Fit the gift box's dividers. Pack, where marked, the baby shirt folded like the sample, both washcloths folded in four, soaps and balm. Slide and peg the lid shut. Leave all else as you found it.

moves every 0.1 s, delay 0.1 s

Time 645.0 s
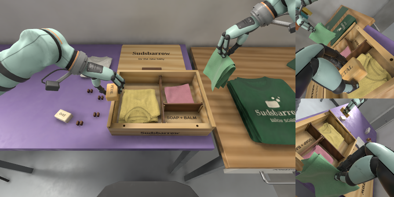C554 R565570346500600500400500501000t513529605i518540605m506542606e609551284 L470586318514599502401514491033t513485604i518439605m503439605e384564277 E500545

hold
hold
hold
hold
hold
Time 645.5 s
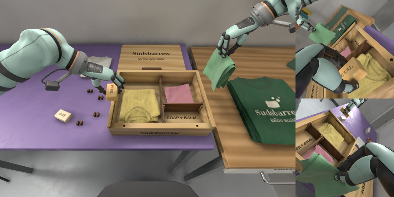C554 R565570346500600500400500501000t513529605i518540605m506542606e609551284 L470586319514599502401514491033t513485604i518439605m503439605e384564277 E500545

hold
hold
hold
hold
hold
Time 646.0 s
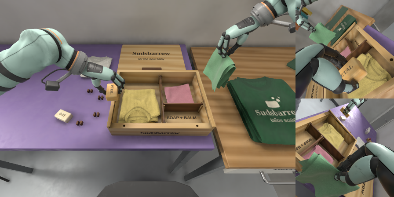C554 R565570346500600500400500501000t513529605i518540605m506542606e609551284 L470586319514599502401514491033t513485604i518439605m503439605e384564277 E500545

hold
hold
hold
hold
hold
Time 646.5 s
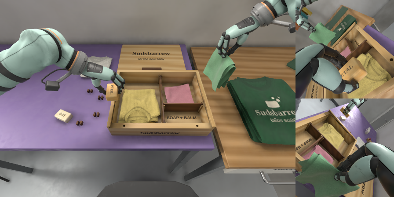C554 R565570346500600500400500501000t513529605i518540605m506542606e609551284 L470586319514599502401514491033t513485604i518439605m503439605e384564277 E500545

hold
hold
hold
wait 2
R500502498
R501507497
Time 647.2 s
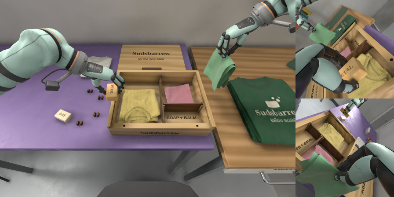C554 R565571346500600500400500501000t513529605i518540605m506542606e609552284 L471586319514599502401514491033t513485604i518439605m503439605e384564277 E500545

R502512496
R502516495 Lt502483497i500511498m500507498
R500519495500501500500
R497520495
R491518496
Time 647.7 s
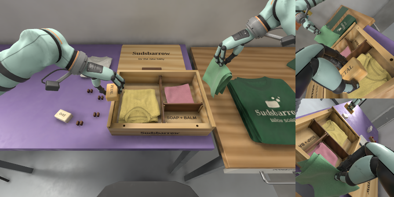C554 R566580345499600500400499502000t513529605i518540605m506542606e611556282 L470586319514599502401514491033t513485605i518440605m503439605e384564277 E500545

R486515497
R481513497500500499500
R479510498
R479509499
R479511498
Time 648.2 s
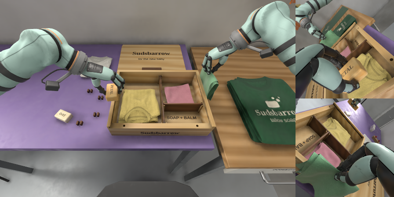C554 R556589344500600500400500502000t513529605i518540605m506542606e608563283 L471586319514599502401514491033t513485605i518440605m503439605e384564277 E500545

R480512498
R481513498501501500500
R482513498
R482513499500501501500
R481513499500501501500
